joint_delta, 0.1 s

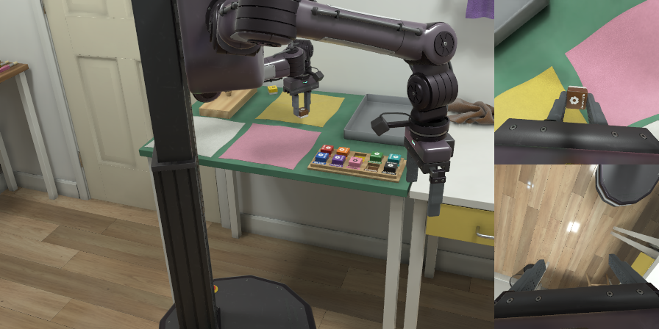R joints -10 111 -4 106 -70 16 110, 386 -479 265, 0 0 -100, 0 100 0, 110. L joints -22 2 17 117 48 -100 53, 287 382 67, -1 1 -100, -90 -43 0, 32. Torso joints 792. Base. Camera 32 -1375 862, 3 87 -49, 99 -7 -7

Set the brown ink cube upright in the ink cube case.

L498520420509484501534495 B500500500
